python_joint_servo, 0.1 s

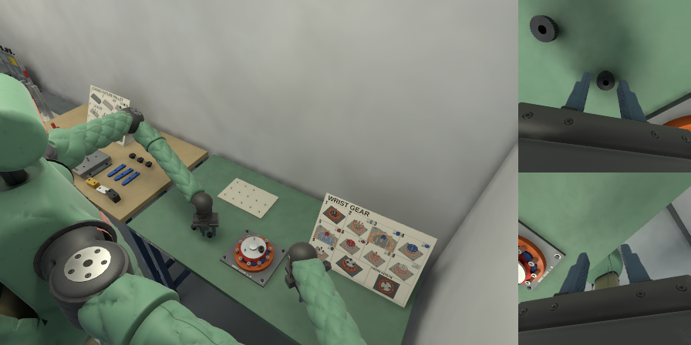R joints 83 76 -112 128 -110 69 -105, 529 -398 182, 0 0 -100, -33 -94 0, 48. L joints 70 40 -115 119 -125 67 -43, 510 114 30, 0 1 -100, 74 -68 -1, 40. Torso joints 922. Base. Camera 122 -678 1159, 50 55 -67, 73 -69 -3
right.servo_j([1.447, 1.323, -1.951, 2.227, -1.921, 1.196, -1.828])
right.gripper.move(0.048)
left.servo_j([1.215, 0.704, -2.003, 2.085, -2.181, 1.174, -0.743])
left.gripper.move(0.040)
torso.move(0.922)
base.move(0.000, 0.000, 0.000)

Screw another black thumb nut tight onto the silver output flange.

right.servo_j([1.447, 1.324, -1.951, 2.228, -1.922, 1.196, -1.827])
left.servo_j([1.210, 0.705, -2.005, 2.083, -2.189, 1.170, -0.742])
base.move(0.000, 0.000, -0.001)
